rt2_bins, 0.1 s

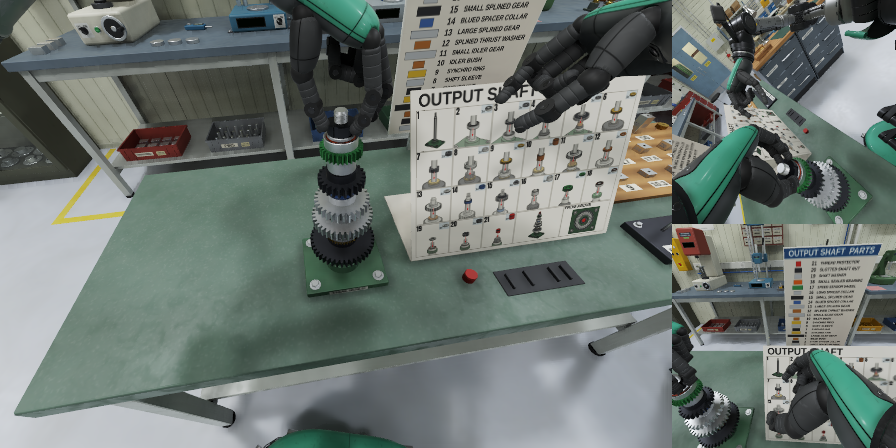R 501 -157 300, 0 61 -79, 100 0 1, 32, tips 16 15 125, 15 79 126, 6 44 74, -10 40 66, -21 39 60. L 468 40 295, 0 1 -100, -2 100 1, 23, tips 19 -29 124, 24 -66 125, 6 -68 125, -9 -40 60, -21 -39 54. Base. Camera 191 10 432, 66 9 -75, 11 -99 -3

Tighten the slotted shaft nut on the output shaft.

0 128 128 128 128 128 128 171 128 128 128 128 128 128 128 128 128 128 128 128 128 128 128 127 128 128 128 129 99 228 130 133 130 129 126 129 128 125 129 128 128 128 128 128 128 128 128 128
